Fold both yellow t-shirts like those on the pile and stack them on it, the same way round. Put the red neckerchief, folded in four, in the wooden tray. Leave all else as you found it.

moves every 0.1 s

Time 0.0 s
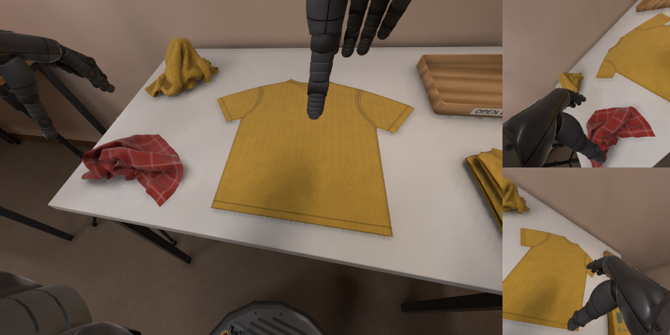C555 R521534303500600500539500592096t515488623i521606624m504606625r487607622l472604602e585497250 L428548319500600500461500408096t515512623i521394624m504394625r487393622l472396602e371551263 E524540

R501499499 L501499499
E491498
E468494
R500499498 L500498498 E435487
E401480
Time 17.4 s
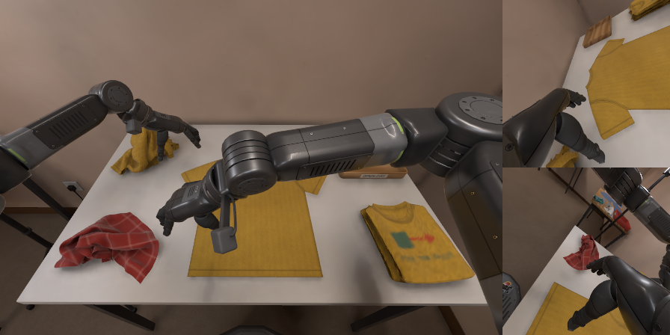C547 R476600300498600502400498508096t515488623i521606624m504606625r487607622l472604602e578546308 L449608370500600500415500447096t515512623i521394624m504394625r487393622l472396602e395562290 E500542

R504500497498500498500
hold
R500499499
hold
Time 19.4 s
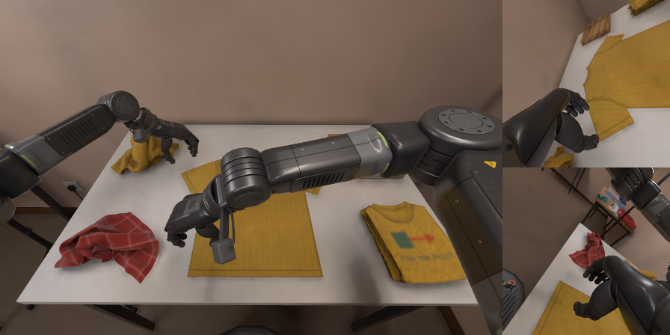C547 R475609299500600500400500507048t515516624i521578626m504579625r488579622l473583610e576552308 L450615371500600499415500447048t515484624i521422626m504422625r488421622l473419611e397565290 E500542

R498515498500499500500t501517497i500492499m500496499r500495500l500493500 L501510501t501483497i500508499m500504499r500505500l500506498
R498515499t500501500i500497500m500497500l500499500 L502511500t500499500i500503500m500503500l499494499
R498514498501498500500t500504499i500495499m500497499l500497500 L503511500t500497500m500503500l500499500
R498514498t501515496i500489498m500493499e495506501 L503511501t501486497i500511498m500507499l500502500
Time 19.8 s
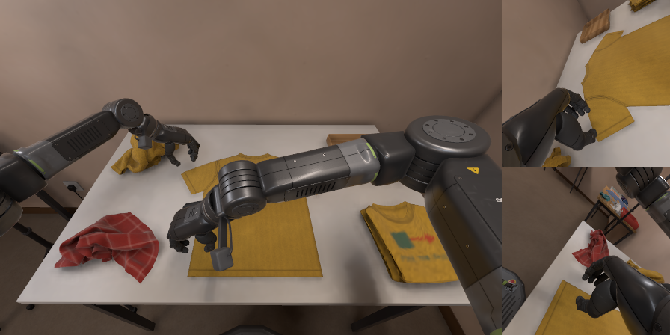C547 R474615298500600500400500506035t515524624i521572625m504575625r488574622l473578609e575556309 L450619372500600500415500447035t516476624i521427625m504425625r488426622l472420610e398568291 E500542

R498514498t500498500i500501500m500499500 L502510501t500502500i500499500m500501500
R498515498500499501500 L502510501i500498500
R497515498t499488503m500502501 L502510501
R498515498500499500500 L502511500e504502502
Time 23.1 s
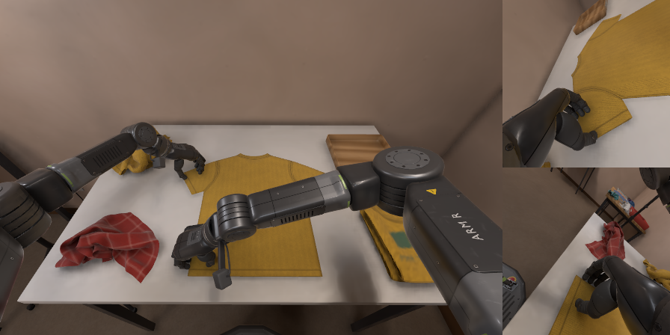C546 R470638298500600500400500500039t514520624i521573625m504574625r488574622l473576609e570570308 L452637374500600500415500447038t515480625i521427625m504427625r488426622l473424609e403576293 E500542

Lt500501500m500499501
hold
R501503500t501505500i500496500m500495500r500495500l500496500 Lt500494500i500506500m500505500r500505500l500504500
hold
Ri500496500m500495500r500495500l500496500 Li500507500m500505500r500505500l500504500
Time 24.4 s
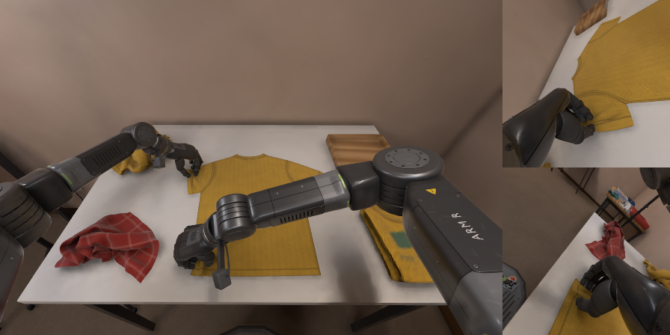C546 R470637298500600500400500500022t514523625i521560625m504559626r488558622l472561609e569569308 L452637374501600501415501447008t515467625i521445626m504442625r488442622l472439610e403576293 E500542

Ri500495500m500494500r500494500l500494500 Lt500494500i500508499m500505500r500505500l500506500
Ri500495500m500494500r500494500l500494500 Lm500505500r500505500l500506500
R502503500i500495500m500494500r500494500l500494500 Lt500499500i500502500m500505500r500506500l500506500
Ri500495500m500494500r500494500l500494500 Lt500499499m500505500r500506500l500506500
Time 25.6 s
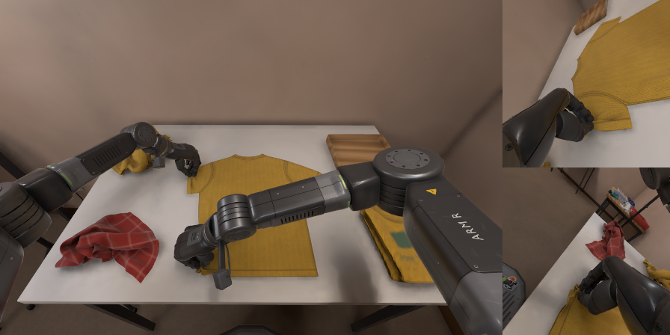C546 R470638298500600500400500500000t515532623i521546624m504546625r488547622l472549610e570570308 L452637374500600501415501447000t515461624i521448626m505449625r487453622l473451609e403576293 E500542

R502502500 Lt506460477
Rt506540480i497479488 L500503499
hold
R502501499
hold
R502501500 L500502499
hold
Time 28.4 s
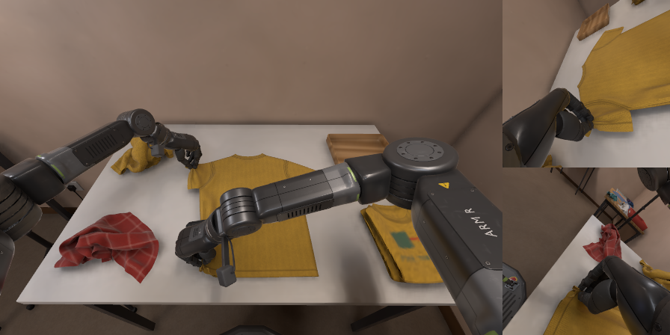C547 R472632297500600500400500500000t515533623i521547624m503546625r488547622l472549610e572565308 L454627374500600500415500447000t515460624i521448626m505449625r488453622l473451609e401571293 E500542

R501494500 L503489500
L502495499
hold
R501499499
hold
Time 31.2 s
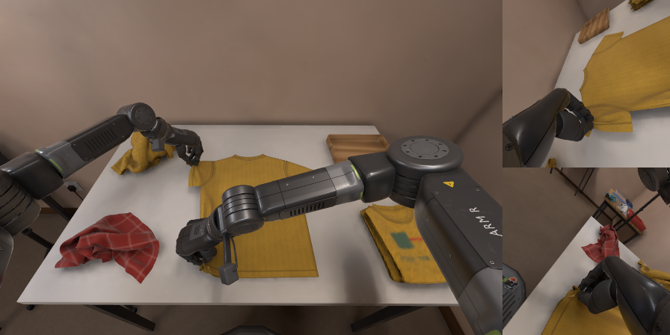C547 R473631298498600500400498500000t515533623i521547624m503546625r488547622l472549610e574564308 L457623374500600500414500448000t515460624i521448626m505449625r488453622l473451609e402569294 E500542

R506495498500500504500 L513482499500504501500
R507494499500500505500 L516480499500505501500
R508494499500500506500 L519479499501505500500
R508494499500500506500 L521482500500506500500
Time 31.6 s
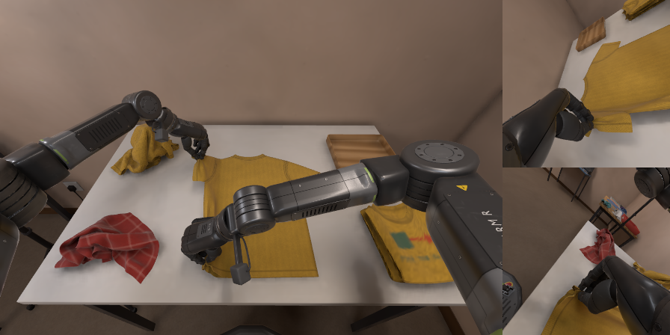C547 R475629297491600500400491500000t515533623i521547625m503546625r488547622l472549610e579565307 L463615374500600501411500454000t515460624i521448626m505449625r488453622l473451609e405566296 E500542

R508495499500500505500 L522485500500506500500
R508496499500500505500 L523489499500506500500
R509497499500500506500 L523493499500506500500
R510498499500500506500 L525495499500506500500e517496510
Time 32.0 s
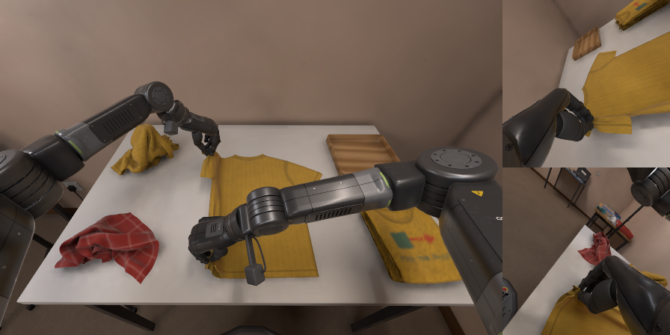C547 R478627297484599500401484500000t515533623i521547625m503546625r488547622l472549610e585567305 L472612374500600500407500462000t515460624i521448626m505449625r488453622l473451609e410565300 E500542

R511499499500500506500 L527495499500507500500
R511499499500500506500 L527496499500507500500
R510499499500500506500 L527497499500507500500
R510499499500500506500 L527498499500506500500
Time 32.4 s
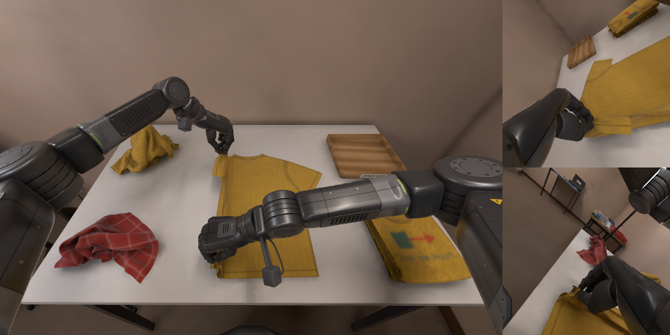C547 R482627297475597500403475500000t515533623i521547625m503546625r488547622l472549610e592569301 L482611374500600500404500471000t515460624i521447626m505449625r488453622l473451609e418564303 E500542

R510499499500500506500 L527499498501506500500
R509500499500500506500t505539480 L526503499501506500500
R508502499500500506500 L524507499500505500500
R508503499500500506500 L523511499500505500500
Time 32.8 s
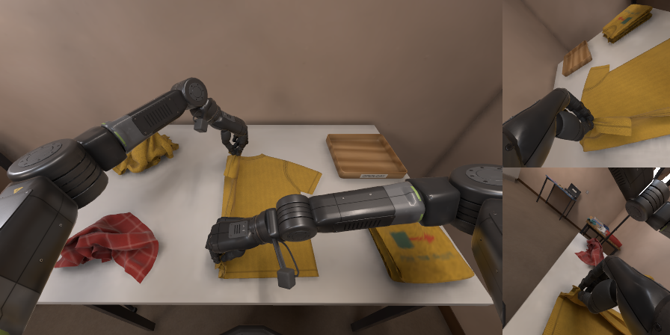C547 R484627298468595500405468500000t515534623i522548625m503546625r488547622l472549610e598570298 L492612374500600500402500478000t515460624i521447626m505449625r488453622l473451609e427565306 E500542

R509504499500500506500 L523513499500505500500
R508504498500500506500 L522515499500505500500
R508505498500500506500 L520516498500505500500
R507505498500500506500 L518517498501505500500
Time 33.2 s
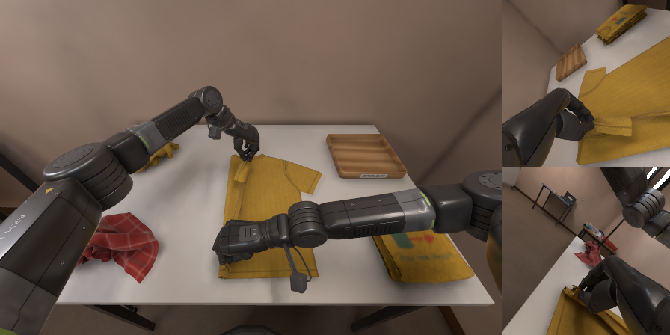C547 R487629297460592500408460500000t515534623i522548625m503546625r488547622l472549610e603571295 L500618374500600500401500485000t515460624i521447626m505449625r488453622l473451609e436568308 E500542

R507505499500500505500 L517517499501504500500
R506505499500500505500 L516518499501503500500
R506506499500500504500 L514520499500503500500
R506506499500500504500 L512520499500503500500
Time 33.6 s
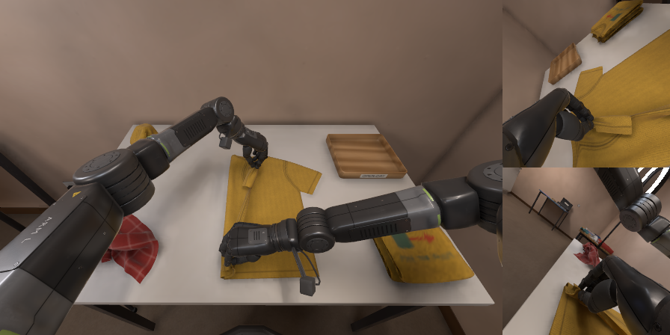C547 R490632297453588500412453500000t515535623i522548625m503546625r488547622l472549610e603566296 L507627374500600500400500491000t515460624i521447626m505449625r488453622l473451609e445571308 E500542

R505505499500500504500 L510517499500503500500
R504503499 L507513498
R502502498500500501500 L504509498501501500500
L501504499
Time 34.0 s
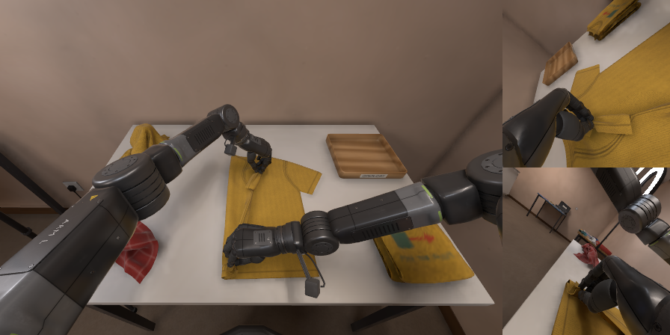C547 R492633297450587500413450501000t516535623i522548625m503546625r488547622l472549610e602562298 L510633374500600501400500493000t515460624i521447626m505449625r488453622l473451609e452573307 E500542

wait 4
L499498499
R498499499 L498498499
hold
R498500499
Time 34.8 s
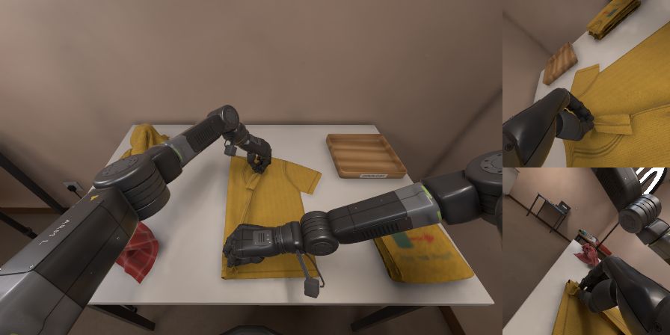C547 R492633297450587500413450501000t516535623i522548625m503546625r488547622l472549610e602562298 L510633374500600501400500493000t515460624i521447626m505449625r488453622l473451609e452574307 E500542

R499500499500500501500
hold
R499499499
hold
hold
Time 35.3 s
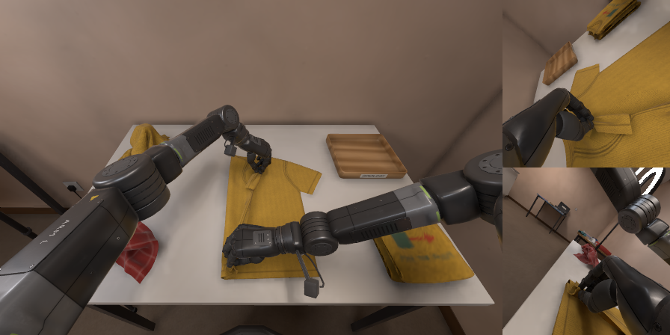C547 R491634297449586500414449501000t516535623i522549625m503546625r488547622l472549610e601562298 L510633374500600501400500493000t515460624i521447626m505449625r488453622l473451609e452574307 E500542

R498498499501500499500 L496496499
R497497499 L493493498
R496496498500500498500 L488488499e486493502
R494495498 L484485499e482491502
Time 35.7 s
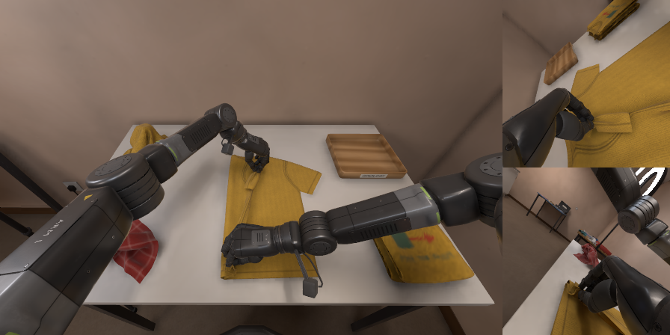C547 R491633298450587500413450500000t516535623i522549625m503546625r488547622l472549610e602563297 L508632374500600501400500493000t515460624i521447626m505449625r488453622l473451609e448573307 E500542

R491493498500500498500 L480481499500499500500
R490493499500500497500 L477481498
R490493499500500497500 L475480499499499500500
R491494499500500497500 L474481499499499500500
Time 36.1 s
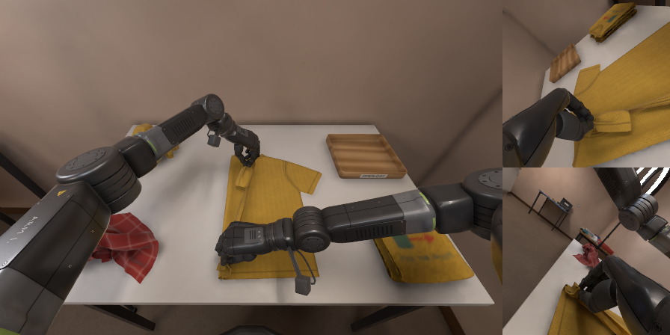C547 R488631298454589500411454500000t516535623i522548625m503546625r488547622l472549610e603571295 L499624374500600501400500492000t515460624i521447626m505449625r488453622l473451609e438570308 E500542

R490495498500500497500e497520496 L474484499500498500500
R489496499501500497500 L473486498
R488497499500500497500 L471488499500498500500
R488497499500500497500 L469488499
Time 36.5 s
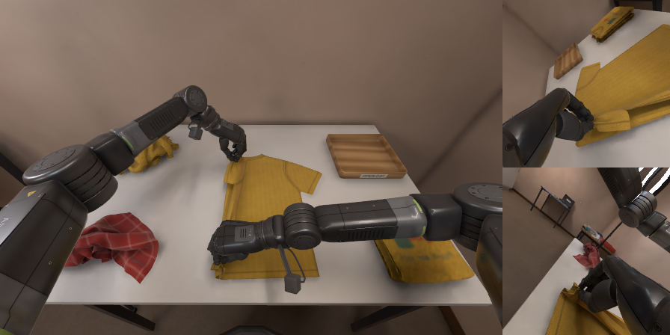C547 R484629297458591500409458500000t516535623i522548625m503546625r488547622l472549610e601577294 L488618374500600501401500489000t515460624i521447626m505449625r488453622l473451609e428568306 E500542

R486498499500500497500 L465490499500498500500
R485498499501501497500 L462490499500497500500e475494493
R485498499500500497500 L463492499500497500500e477494493
R487498499500500497500 L469492499500497500500
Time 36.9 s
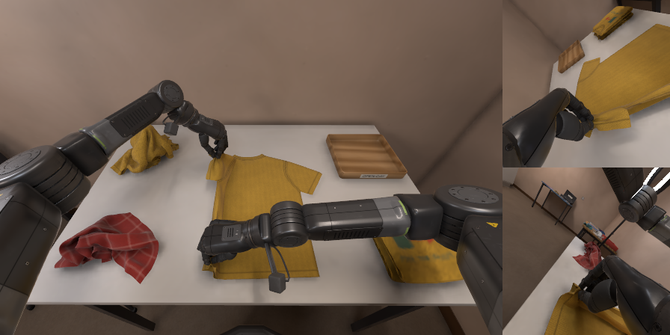C547 R479629297461592500408461501000t516535623i522548625m503546625r488547622l472549610e595580296 L476615374500600501401500486000t515460624i521447626m505449625r488453622l473451609e418566303 E500542

R491499499500500497500 L479496498
R496499499501500497500 L490497499499499500500
R502499499 L506500499499501500500
R507499499 L521503499500503500500
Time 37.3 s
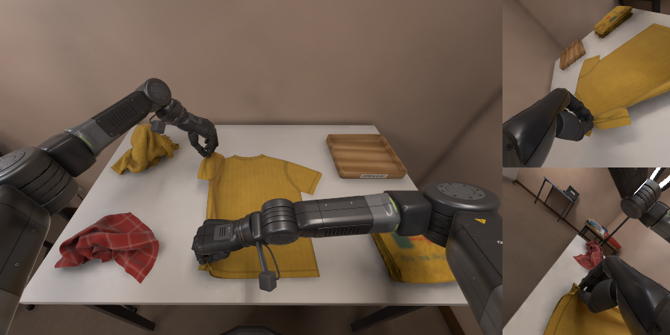C547 R476629298465594500406465500000t515535623i522548625m503546625r488547622l472549610e593580298 L469614374500600500401500484000t515460624i521447626m505449625r488453622l473451609e416566302 E500542

R511499499 L532506499500504500500
R513498499 L536508499500504500500
R513499499500500499500 L535510499500504500500
R512501499 L530512499501504500500
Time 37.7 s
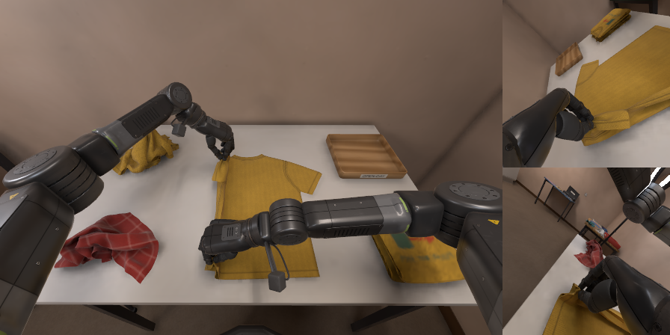C547 R480629298466594500406466500000t516535623i522548625m503545625r488547622l472549610e596579297 L482618374500600500401500490000t515460624i521447626m505449625r488453622l473451609e425568305 E500542

R510504499499500498500 L526514499501504500500
R509505498499500497500 L524517498501504500500
R509506499500500497500 L522520499500504499500
R508506499500500497500 L520521499500504497500
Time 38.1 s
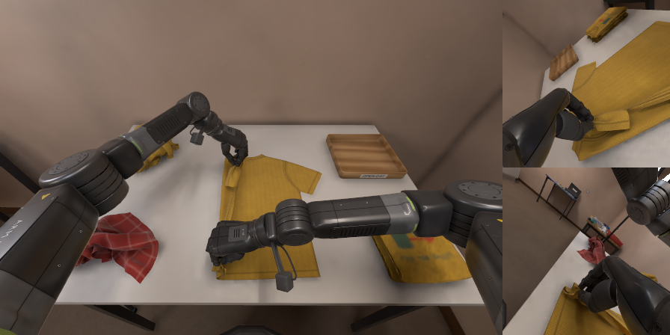C547 R485631297469595500405469500000t516535623i522548625m503545625r488547622l472549610e599577296 L492625374501600500400501496000t515460624i521447626m505449625r488453622l473451609e435571307 E500542

R507507499500500497500 L517520499501503495500
R506506499500500496500 L513519498501502495500
R505505499 L508515499501502496500
R503503499501500498500 L506512499500502497500
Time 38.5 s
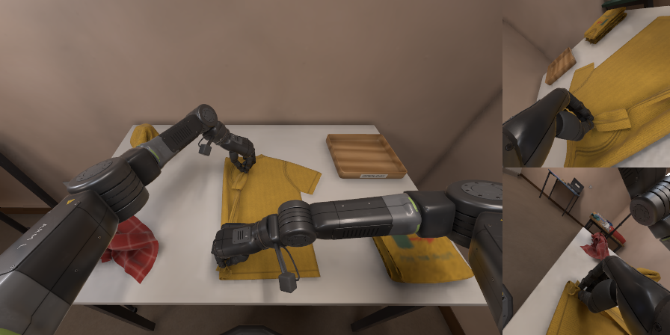C547 R487634297473596500404473500000t515535623i522548625m503545625r488547622l472549610e599577295 L498633374507600501400507499000t515459624i521447626m505449625r488453622l473451609e442576306 E500542

R502502499 L503506499500501498500
R500500499500500499500
hold
hold
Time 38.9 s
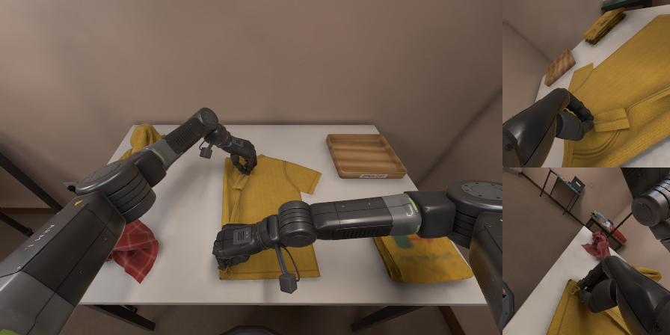C547 R488635297474597500403474500000t515535623i522548625m503545625r488547622l472549610e599577295 L499634374509600500400509500000t515459624i521447626m505449625r488453622l473451609e444576306 E500542

R500500499
hold
hold
R501500499
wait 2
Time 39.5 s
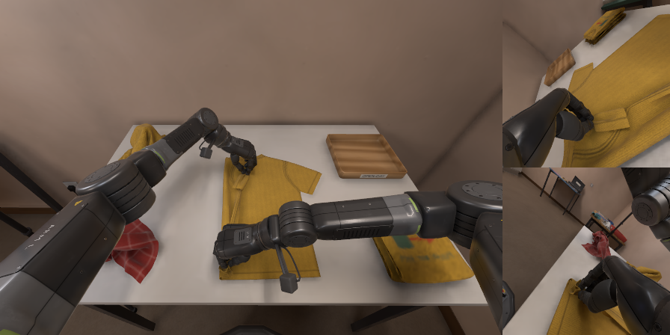C547 R488635297474597500403474500000t515535623i522548625m503545625r488547622l472549610e600577295 L499635374509600500400509500000t515459624i521447626m505449625r488453622l473451609e444576306 E500542

hold
R500499499500500498500t505536482i497479489m502492495r500501500l500501500 L501499499500500499500t505464480i498524488m500510494r500499500l499499501
R501498500500500496500t502522491i498492496m501503498r499508501l498508501 Lt502480490i499511494m499500497r499491501l498493501
R500498500500500495500t500500499i500513501m500514501r500516501l498517501 L502498499500500498500t500505499i500490500m499488500r499484500l499483501
R500498499500500495500t500488501i500520500m501520502r499523501l500523500 L502498499500500498500t500517501i500484500m499486500r499481501l500480500
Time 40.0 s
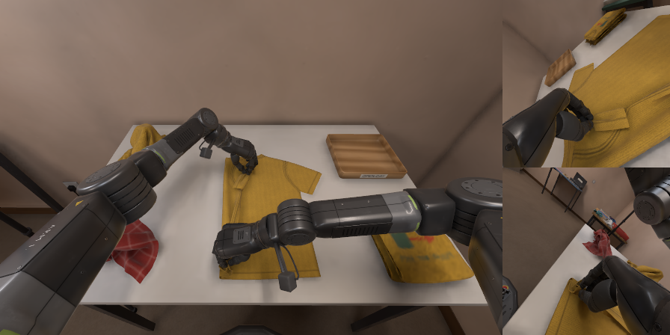C547 R489635298478598500402478500000t515538622i521553626m503550624r487554623l470557610e599576296 L499634374510599500401510500000t515458623i521445626m504445625r487445622l471444610e445577306 E500542

R500498499501500495500t500483502i500520499m501520501r501515499l502516499 L501498498500500498500t500521501i500482499m500484500r501488499l501486500
R501498499501500494500t500486502m501515500r501508499l502507499 L501498498500500498500t500516501i500489499m500489500r501491499l501492499
R501498499500500494500t500495501i500505500m500507500r501503499l501502499 Lt500506500i500496499m500494500r501495499l501496499
R500498499500500495500i500500501m500502500 L501497499500500498500i500501500
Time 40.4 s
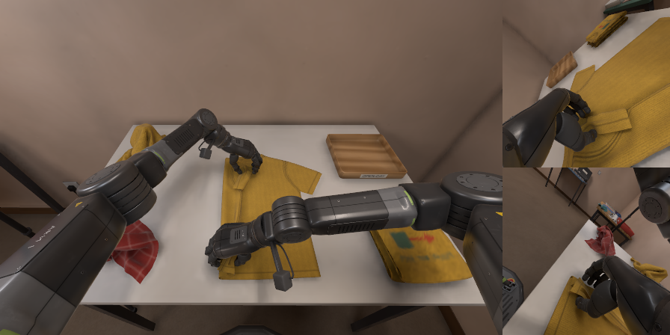C547 R489634297486599500401486500034t515522624i521572625m504571625r488570622l472572609e596574298 L500634374513599500401513500034t515478624i521429625m504429625r488431621l472429609e444577306 E500542

R501498499500500495500t500501500 L501497499500500498500
R501498499500500495500i500499500 L502498499500500498500t500499500l500499500
R501498499500500494500 L502498498
R500499499500500494500 L501498498500500498500
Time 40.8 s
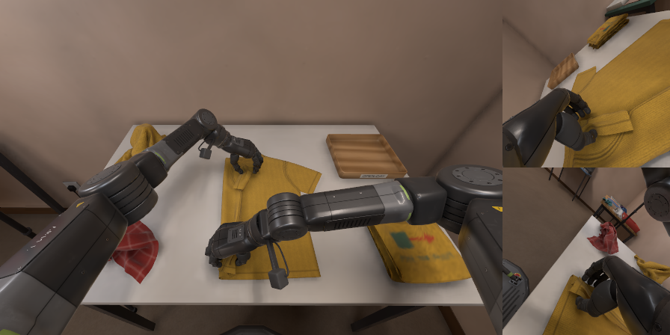C547 R490634297493600500400493500033t515523624i521571625m504571625r488571622l472573609e594572300 L501634374515599500401515500033t515477624i521430625m504429625r488429621l472427609e445577306 E500542

R500499499500500495500 L500498499
R500498499500500495500 L501498499500500498500
hold
R500499499
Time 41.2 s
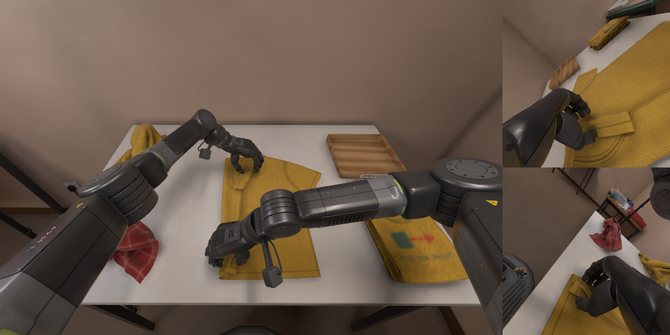C547 R490634297500600500400500500033t515523624i521571625m504571625r488571622l472573609e591570302 L501633374517598500402517500032t516477624i521430625m504429625r488429621l472427609e445578306 E500542

hold
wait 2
R499498499500500499500 L496498498
R498497500500500497500 L493497497501500499500e488499500
R496496501500500495500 L489496496501500498500e483501499
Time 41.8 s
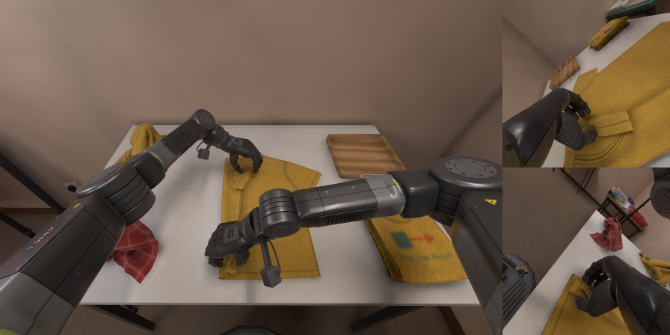C547 R490634298501600500400501500033t515523624i521571625m504571625r488571622l472573609e590570302 L500633374518598500402518500032t516477624i521430625m504429625r488429621l472427609e442578306 E500542

R495496501500500494500 L486495496500500497500e482502498
R495497501500500492500 L486496495500500496500
R496498502501500491500 L487497494500500496500
R497498501500500490500 L490498493500500496500
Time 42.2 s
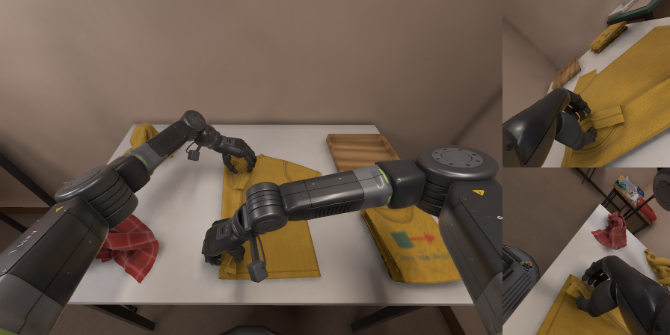C547 R489633298510599500401510500033t515523624i521571625m504571625r488571622l472573609e584566305 L496632373522598501402522500032t516477624i521430625m504429625r488429621l472427609e434579304 E500542

R498499500500500491500 L493499492500500496500
R502500499500500494500 L497503493
R507502499 L499507493
R511503499 L503507495
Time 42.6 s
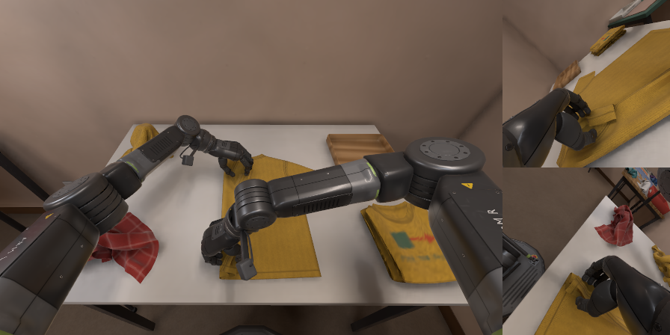C547 R490633299521598500402521500033t515523624i521571625m504571625r488571622l472573609e580564307 L494633370526597501403526500032t516477624i521430625m504429625r488429621l472427609e430582302 E500542

R512502499 L506502497
R511501499 L510499499r500501500l500502500
R511500499 L513499499t500495500i500502500m500501500r500505500l500505500
R511500499 L516499499t500490498i500505499m500502499
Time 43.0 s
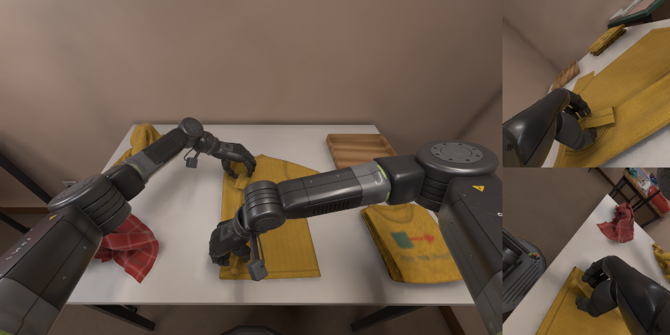C547 R494634299520598500402520500033t515523624i521571625m504571625r488571622l472573609e584564305 L497634370526597500403526500031t516476624i521430625m504429625r488431622l472429609e432582303 E500542

R512500499 L518499499t500488498i500506499m500503500
R511500499e510496497 L517498499t499504501i500498501m500500501r500496500l500496500
R511499499 L517498499i500495501m500499501
R512498499 L515498499
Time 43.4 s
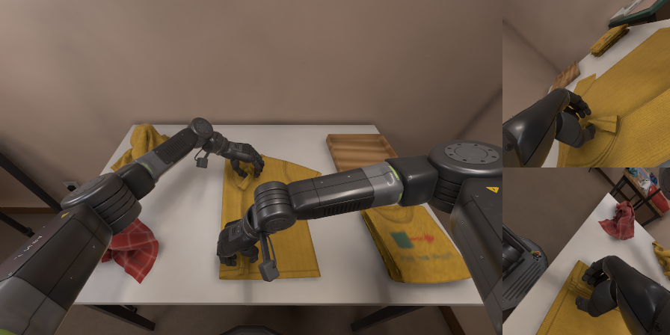C547 R499634299520598500402520500033t515523624i521571625m504571625r488571622l472573609e588563304 L504634370526597500403526500027t515473624i521431626m504430625r488431622l472429609e437582304 E500542

R513499499 L515499498
R513499499 L515499499
R513499499 L515499499
R514499499 L516498499
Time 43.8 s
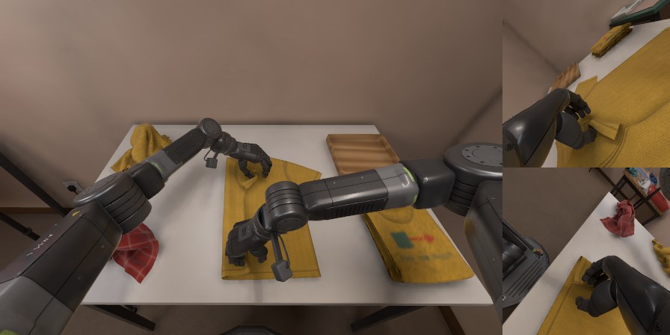C547 R504634299520598500402520500033t515523624i521571625m504571625r488571622l472573609e593563302 L510634370526597500403526500032t514477625i521429625m504430625r488429622l472427609e442582304 E500542

R514499499 L515498499
R513500499 L514498499
R512500500 L512499499
R510499499 L511499498
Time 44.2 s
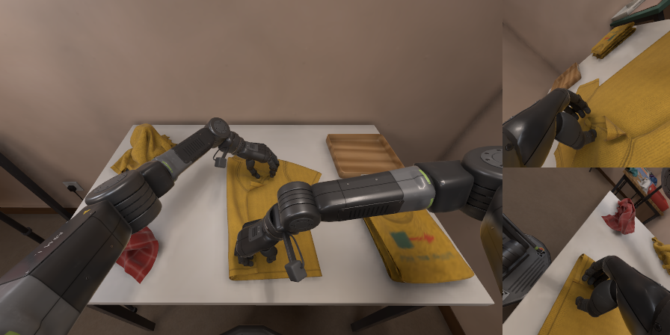C547 R509634299520598500402520500033t515523624i521571625m504571625r488571622l472573609e598563299 L515634370526597500403526500032t514477625i521429625m504430625r488429622l472427609e446582305 E500542

R509498499 L509498498
R507495499 L508494499
R506492500 L506491499
R505488500 L505488499
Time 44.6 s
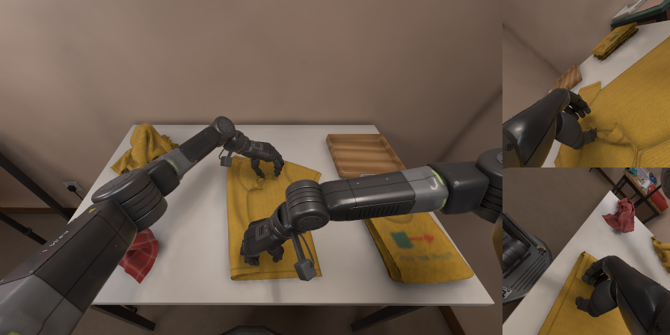C547 R512633299520598500402520500033t515523624i521571625m504571625r488571622l472573609e602561298 L519633370526597501403526500032t514477625i521429625m504430625r488429622l472427609e449581305 E500542

R504488499 L503488499
R502490499 L502489499
R501492499 L501492499e499494502
L500495499
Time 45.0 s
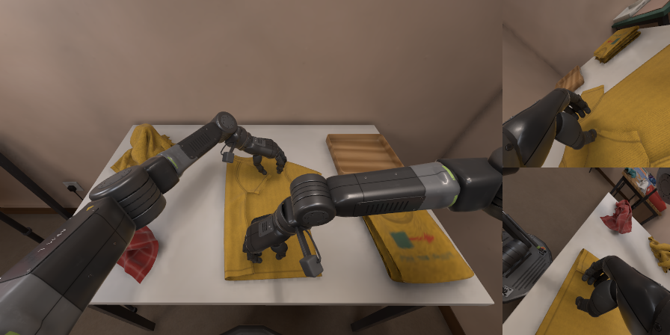C547 R514629299520598500402520500033t515523624i521571625m504571625r488571622l472573609e603559297 L520629370526597501403526500032t514477625i521429625m504430625r488429622l472427609e448579306 E500542

hold
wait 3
R499499499
R499498499
hold
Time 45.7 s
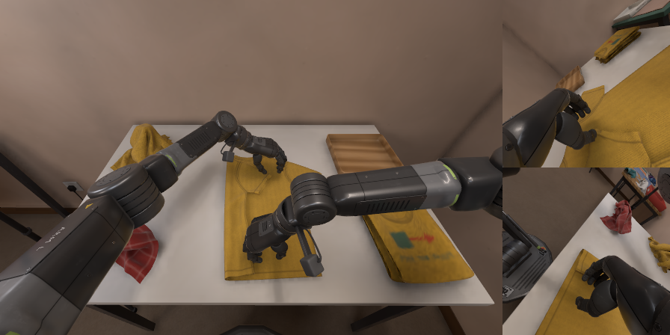C547 R514629299520598500402520500033t515523624i521571625m504571625r488571622l472573609e603559297 L520629370526597501403526500032t514477625i521429625m504430625r488429622l472427609e448578306 E500542

hold
R499499499
hold
R500499499t500498500i500501500m500501500r500501500l500502500 L499498499t501502500i500499500m500498500r500498500l500498500
R506497499500500501500 L495495499
R513493499500501502500e516494490 L491491498500499501500r500499500
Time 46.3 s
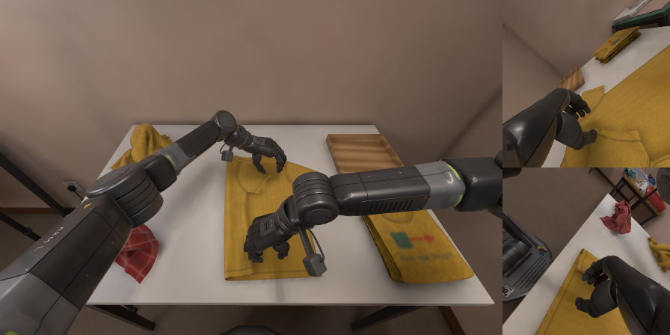C547 R516628299519598500402519500035t515522624i521571625m504572625r488572622l472574609e604559296 L519628370526597501403526500035t515478625i521429625m504428625r488427622l472426609e447578306 E500542

R523489500501502503500e527491481 L486486497500499503500
R530486500501502504500 L482482496500499504500
R538484501500502505500 L478478494500499505500
R540484502500502506500 L477478491499499505500
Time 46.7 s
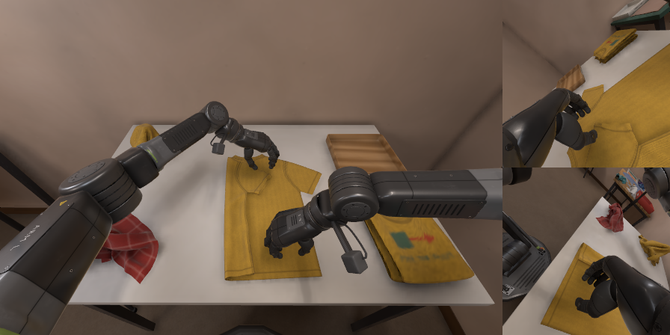C547 R528622299513599500401513503036t515521624i521572625m504572625r488572622l472574609e617556286 L512621368520598501402520499035t515478625i521428625m504428625r488428622l472426609e438576306 E500542

R540484503500503506500 L477479489500499505500
R538485504500503506500 L478481488500499505500
R535487505500503506500 L481485486499499505500
R531489506500503506500 L484488485499499505500e479488497
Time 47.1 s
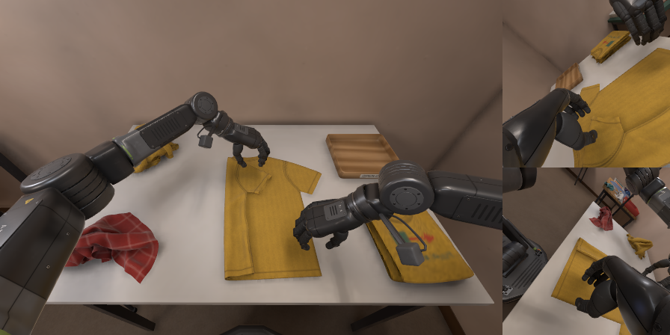C547 R543617302504600500400504507036t515521624i521572625m504572625r488572622l472574609e631555268 L503614363513599501401513497035t515478625i521428625m504428625r488428622l472426609e427572305 E500542

R528491508500503505500 L486493483500500505500
R526493511500504503500 L488496481500500504500
R524495519500505501500 L490498475500499504500
R524495527500506500500 L491499469499499503500
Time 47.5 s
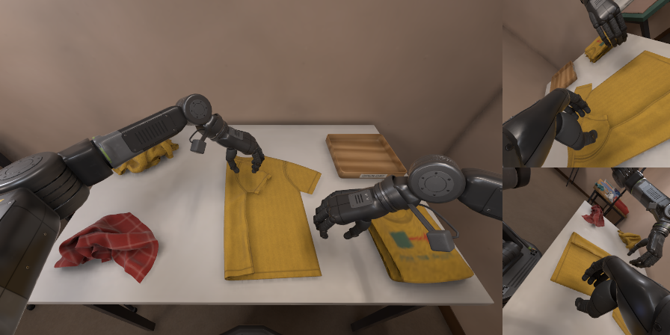C547 R553615306500600500401500513036t515521624i521572625m504572625r488572622l472574609e636555258 L499613356507600501400507496035t515478625i521428625m504428625r488428622l472426609e418569303 E500542

R521495535500506500500e499496504 L492499463499500503500
R520496540500506500500 L493499459499500503500
R516496542500506499500 L494499458500499503500
R513497543500506499500 L495500458500499503500e479494490
